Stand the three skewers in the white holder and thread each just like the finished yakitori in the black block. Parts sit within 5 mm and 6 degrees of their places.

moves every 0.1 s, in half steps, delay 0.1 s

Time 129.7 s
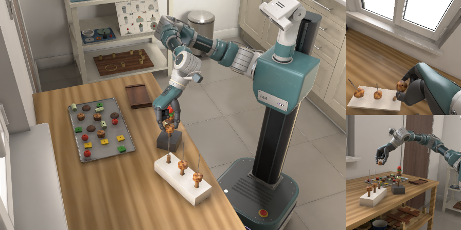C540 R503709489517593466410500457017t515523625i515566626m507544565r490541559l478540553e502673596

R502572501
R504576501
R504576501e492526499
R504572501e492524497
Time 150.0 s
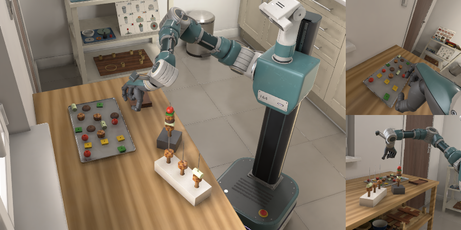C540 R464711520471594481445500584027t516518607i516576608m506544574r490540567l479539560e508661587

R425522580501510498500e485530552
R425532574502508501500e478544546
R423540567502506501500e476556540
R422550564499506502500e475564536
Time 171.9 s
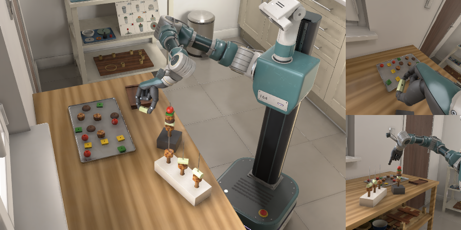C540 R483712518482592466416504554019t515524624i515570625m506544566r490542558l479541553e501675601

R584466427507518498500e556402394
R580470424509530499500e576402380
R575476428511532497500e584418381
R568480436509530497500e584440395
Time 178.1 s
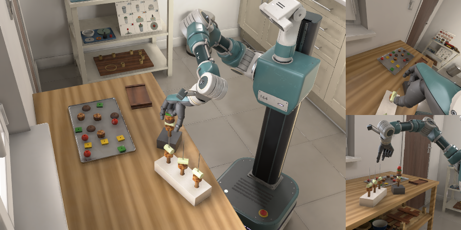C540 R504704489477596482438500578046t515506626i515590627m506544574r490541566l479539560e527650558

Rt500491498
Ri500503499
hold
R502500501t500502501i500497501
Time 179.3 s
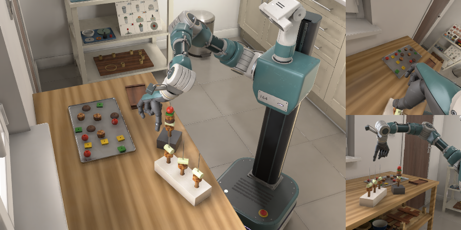C540 R484707492492596473434515574043t515504624i516578609m506544574r490541566l479539560e516656567

R426550557499520508500t500511484
R429552561501522509500t500507494i500498500e465542530
R430554563503522509500t500500504i501495499m500500498r500500497l500500498e466546527
R428554563503522509500t500500498i500499500m500500501r500499500l500499500e470544521
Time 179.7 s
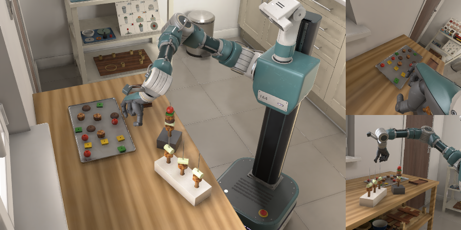C540 R467717503486596474443514581030t516516610i516577607m506544574r490541566l479539560e509663574

R429552561503524509500t500500498i500499500m500500501l500499500e470550520
R429552561503524509500t500503496i500499500m500500498r500500498l500500498
R429554561503522509500t500501496i500502500m499500500r500500501l500501500e474554515
R429552561503522509500t500499500i500499500m499500500r499500500e477554511
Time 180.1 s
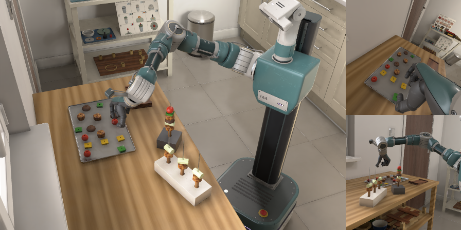C540 R451729516477595479457509590028t516516610i516575607m506544574r490540565l479539559e503672579

R429554561506522508500t500500498i499502501m500500502r500500502l500500502e481552500
R430554559506522508500e482556496
R430554557506522508500i500502500
R433552556504522508500
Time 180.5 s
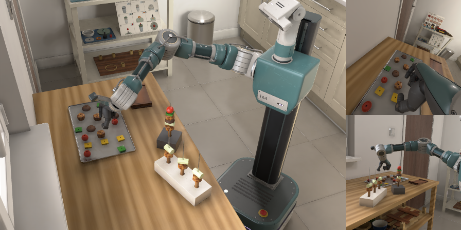C540 R435740529469594487472504596028t516517608i516576608m506544574r490540566l478539560e499683580

R447548545504516508500
R461542533503512505500e494548485
R478530520
R492520510501504503500
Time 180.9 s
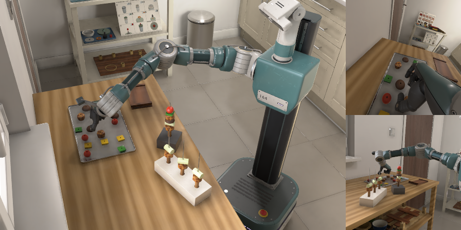C540 R423751539464593494484500599028t516517607i516577607m506544574r490540566l478539560e498692578

R501508503
hold
hold
hold
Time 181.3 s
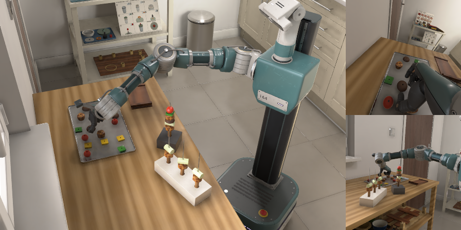C540 R421754540463593495486500599029t516517607i516577607m506544574r490540566l478539560e497695577

hold
hold
hold
R504496501
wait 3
R501504504
R501512511
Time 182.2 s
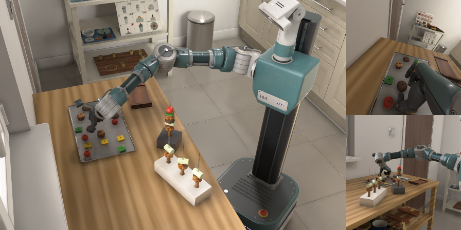C540 R421754540463593495486500599029t516517607i516577607m506544574r490540566l478539560e497695577

R499524516
R499532516
R500534513
R502530507
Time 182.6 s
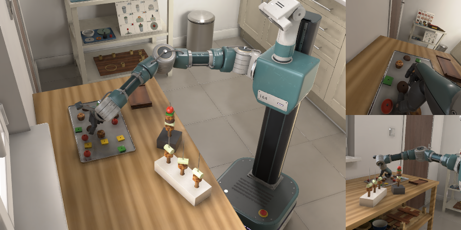C540 R420759543463593495486500599029t516517607i516577607m506544574r490540566l478539560e497697579

R504518501
R504510501
hold
hold
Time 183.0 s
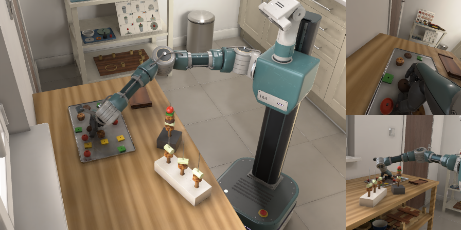C540 R420763543463593495486500599029t516517607i516577607m506544574r490540566l478539560e497699579

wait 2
Rt501506499i500495500
R502496501
Rt501505500i501495500
Ri500495500
Ri501495500
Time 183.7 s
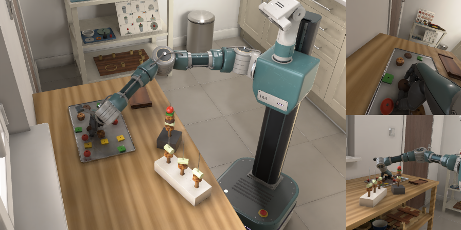C540 R420763543463593495486500599021t517522606i517572607m506544574r490540566l478539560e497699579

Rt500499500i501495500
Ri500499500
Rt500502499i500498499m500500498r500500498l500500498
Rt500504499m500500497r500500497l501500497
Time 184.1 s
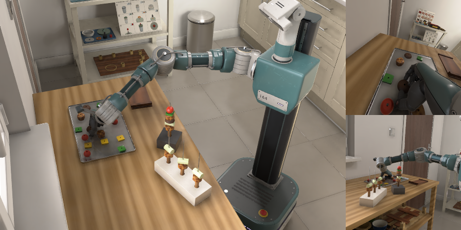C540 R420763543463593495486500599019t517522607i517568608m506544574r490540566l478539560e497699579

Rt500505499i500497499m500500497
R504492501i501496499m500500497r500500497l501501497
R504482499m500500497r500500497
R510468495498498499500m500500497l500500498
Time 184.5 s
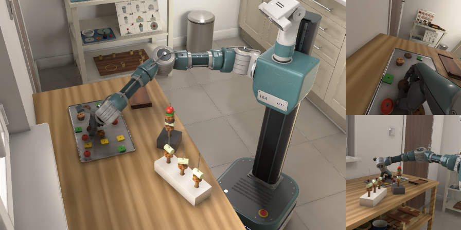C540 R420762543463593495486500599018t517524606i517568608m506544570r491540562l479540556e497698579

R521456488500494500500m500500497r500500497l500500498
R536448474500490500500
R551444462501484498500m500500497r499501498e504466514
R565444452501480498500l500501499e505460510
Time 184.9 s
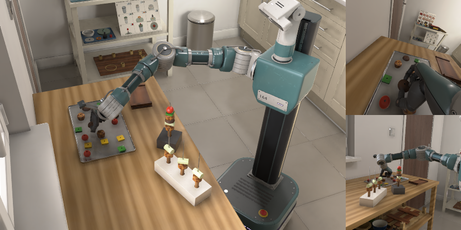C540 R424755541463593493482500598017t517524607i518568608m506544567r491540560l479540554e497695582

R575444445501478498500e506462506
R579446440501476498500e506468500
R579446440501476498500r500502499e508470496
R577446441501476498500e509470492
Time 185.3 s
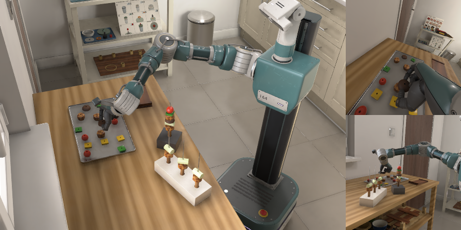C540 R438743529466593488467500594017t517524607i518568608m506544565r490541559l478541553e498686584

R578446442503476499500e510472484
R579446440503476499500e511472479
R577446439501476498500e513470475
R577446439501478498500e515470473
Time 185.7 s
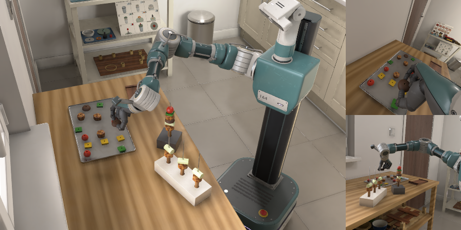C540 R454732517469594484451499587017t517525607i518568608m506544565r490542558l478541553e500680582

R579446440501476498500e516470470
R579446440503476499500e519470468
R577446441503476499500e520470465
R577446439503476499500e528460465
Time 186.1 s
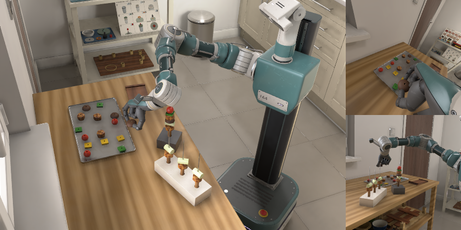C540 R470721505473594480437498577017t517525607i518568608m506544565r490542558l478541553e504673576

R579446440501476498500e536452461
R579446440501476498500e538454462
R578448442501476498500e544450462
R578456442501476498500e544458462
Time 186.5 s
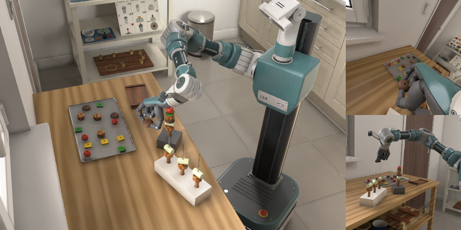C540 R486710492477594476424498565017t517525607i518568608m506544565r490542558l478541553e511664568

R584464444500478500500e538470462
R590480446498478499500e530486461
R593494449496478501500e528490461
R597506450496478501500e528496461
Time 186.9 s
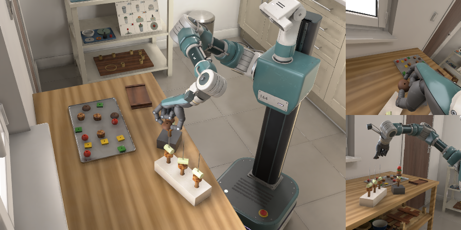C540 R503703480482595473414498552017t517525607i518568608m506544565r490542558l478541553e519657560

R596510452496480501500e529498459
R591512455494482500500e526500460
R578512461494484500500e524500466
R558508473496488501500
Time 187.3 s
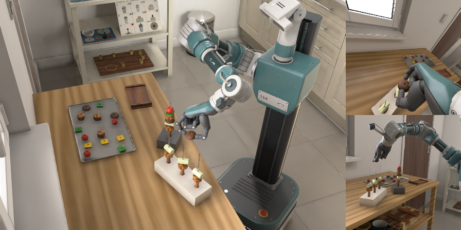C540 R525705469486593467407499538017t517525607i518568608m506544565r490542558l478541553e526656550

R537504483498492499500
R520502492
R507500498
hold
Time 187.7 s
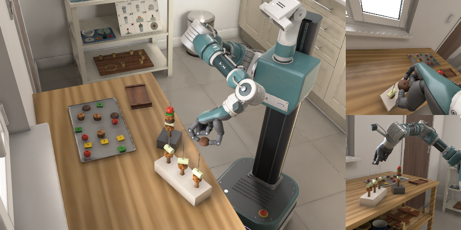C540 R531706465488593465406500533017t517525607i518568608m506544565r490542558l478541553e528656548

hold
hold
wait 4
R502500501t501502499i500496498
hold
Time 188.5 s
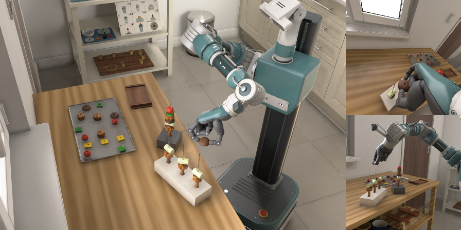C540 R531706466488593465406500533017t517525607i518568608m506544565r490542558l478541553e528656548

hold
R499500496
R497502489
R492504480
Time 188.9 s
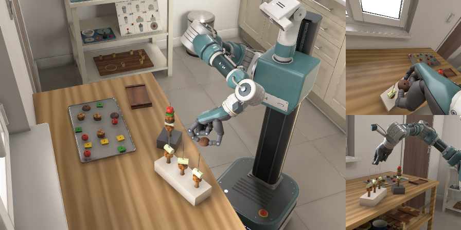C540 R531706465488593465406500533017t518524607i517568607m506544565r490542558l478541553e528656548

R489504475
R489508475
R493510483
R499512491
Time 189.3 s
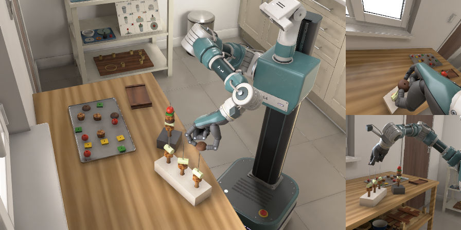C540 R528707461488593465406500534017t518524607i517568607m506544565r490542558l478541553e529658545

R503516499
R504522501499498502500
R502530501
R502544501e494514494
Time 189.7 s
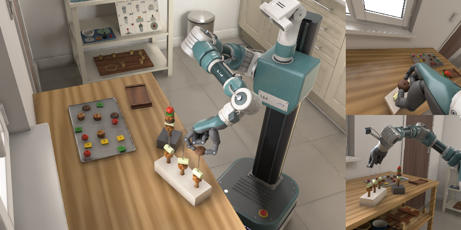C540 R528711460488593465406500533017t518524607i517568607m506544565r490542558l478541553e528660544

R502556501e493520489
R504564501e491526489
R504568501e492530487
R504560501e492528487
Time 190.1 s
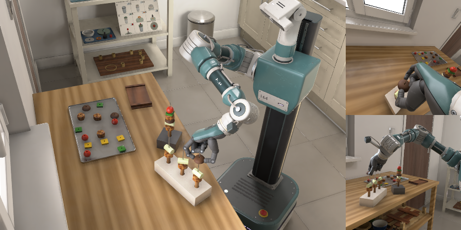C540 R528722460487593465406500533017t518524607i517568607m506544565r490542558l478541553e527664542

R504546501e493524489
R504528501e496516492
R503514499e499508496
R503504499
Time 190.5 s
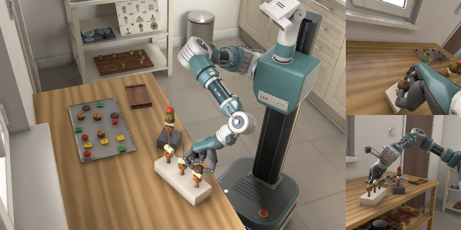C540 R528732460487593465406500533017t518524607i517568607m506544565r490542558l478541553e525668540

hold
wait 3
R504500501t499501499i500498499
Rt500501500i500499500
Rt500499500i500501500
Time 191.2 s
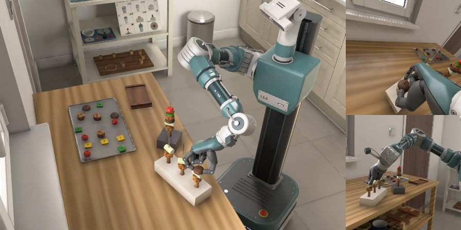C540 R528733459487593465406500533017t518524607i517568607m506544565r490542558l478541553e526669540

R502500501t500498500i500502500
Rt500497500i500502500
R502498501t500497500i500503500
R502486501t498494500i499507500m500500503r500500502l500500502
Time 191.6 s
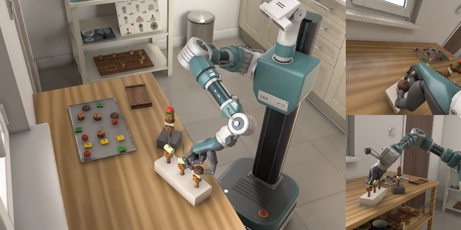C540 R528733460487593465406500533020t518522607i517570608m506544565r490542558l478541553e525669540

R502468501m500500506l501498503
R504440501m500500506r500497504l501498503
R505418504m500500505r500498504l501499503
R514410515506500500500m500500503r500500503l500499502e517458518
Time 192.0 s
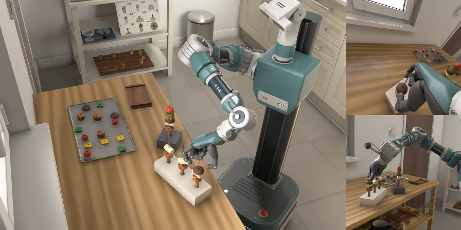C540 R528725460487593465406500533029t516517607i516577608m506544571r490541561l479539556e526666541

R520416530513500500500m500500502r500501503l500500502e520456517
R520434549517504499500r500500502l500500502e511462523
R509456566517506499500m500500501r500500502e497472533
R482478578512508502500r500499501e489468551
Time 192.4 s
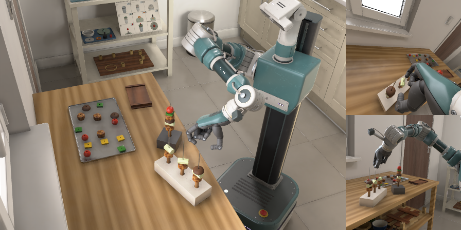C540 R531709468487595473406497534029t516517607i516577608m506544573r490541565l479539559e529658545

R457490585506510502500l500500501e480468567
R435496588501514503500r500500501e466480575
R427498587499514504500e457496578
R423500586499514504500e456504580
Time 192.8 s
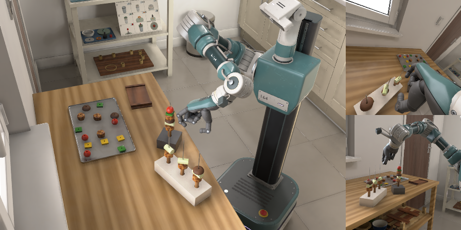C540 R521708485484596477409495541029t516517607i516577608m506544574r490540566l478539560e524652559

R423500586499516504500e459508583
R423500584499516504500e464512583
R425500585498514506500e465518585
R425504585496514505500e467522586
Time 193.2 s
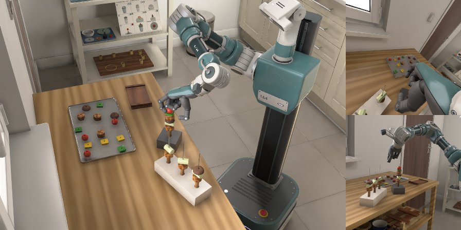C540 R504708503480595478414494550029t516517607i516577608m506544574r490541566l478539560e516653576

R425510585497514503500e470528583
R427520581497514501500e473536580
R430534576499512502500e469552574
R432550572497512501500
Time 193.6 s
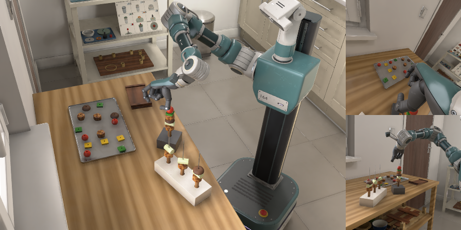C540 R488711520476594477419494558029t516517607i516577608m506544574r490541566l478539560e509659594

R434562571497512501500
R435566569496512501500
R437564568496510499500
R437564570496510499500e486580567
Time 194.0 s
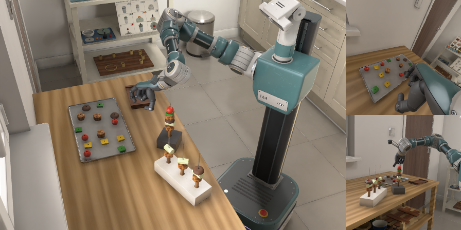C540 R473724534474594477424495565029t516517607i516577608m506544574r490541566l478539560e504671608

R435566569496510501500e489590564
R435566569496510501500e497580558
R435566567496510501500e505568554
R437564568497510501500e508562547
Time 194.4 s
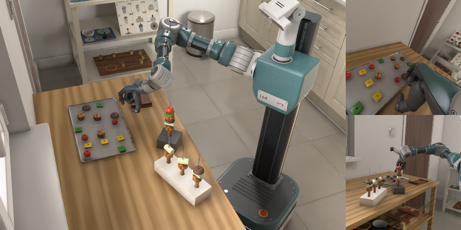C540 R459738548473593476429498570029t516517607i516577608m506544574r490541566l478539560e502687621

R440564564498510499500e509554541
R450558555498508499500e509542530
R463552540497506501500
R479536525497504501500
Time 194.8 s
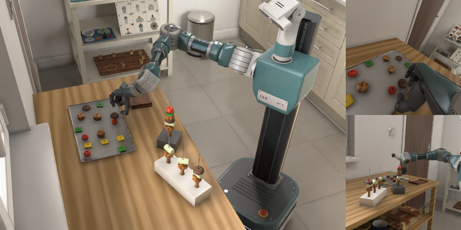C540 R447751560472593476433500575029t516517607i516577608m506544574r490541566l478539560e504698630

R492524510
R499510504
hold
hold
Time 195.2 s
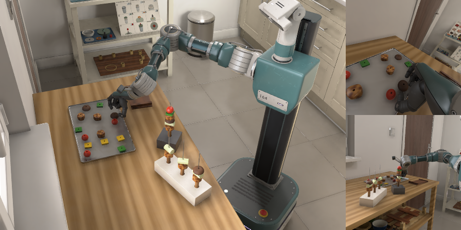C540 R445756563472593476435500576029t516517607i516577608m506544574r490541566l478539560e504700631

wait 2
R499502504
R496508507
R494516511
R494524511
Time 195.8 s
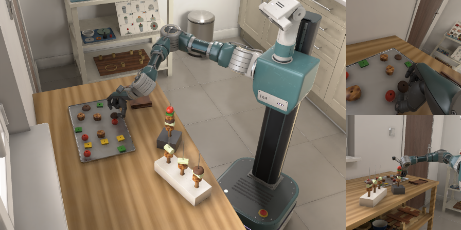C540 R444757564472593476435500576029t516517607i516577608m506544574r490541566l478539560e504701632

R497526508
R501524504
R502516501
R503508499
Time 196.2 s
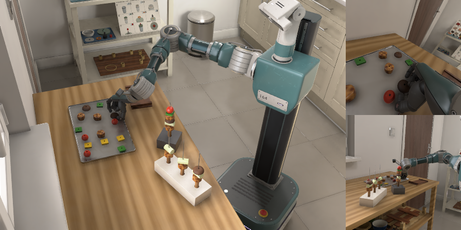C540 R443762565472593476435500576029t516517607i516577608m506544574r490541566l478539560e505702632

R503502499
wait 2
Rt500505500i500495500
R503498499
Ri501495500
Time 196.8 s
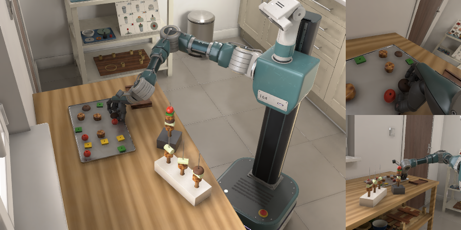C540 R443763565472593476435500576028t516517607i516576608m506544574r490541566l478539560e504702632

Rt501503500i501495500
Ri501495500
Ri500495500
Rt500498499i500499499
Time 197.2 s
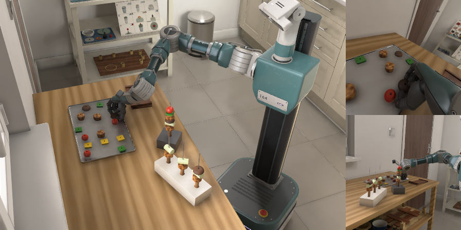C540 R443763565472593476435500576019t517522607i517569608m506544574r490541566l478539560e504702631

Rt499500499i500498499m500500498r500500497l501501498
Rt499501499i500499499m500500497l501500497
Rt500504499i500497499m500500497r500500497l501500497
R502492501m500500497r500500497l500500497
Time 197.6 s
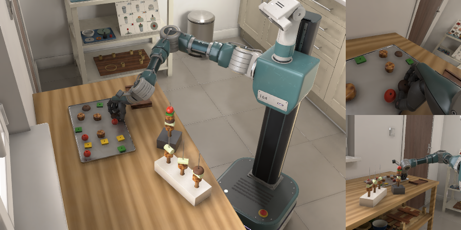C540 R443763565472593476435500576020t516521606i517568607m506544572r490541564l479539558e504702631

R503482499m500500497r500500497
R509468492500498500500t500502500i500496499m500500497r500500497l500501498
R516456482500496500500i501496499m500500497r500501498l500501498
R528448465502492501500m500500497r500501498
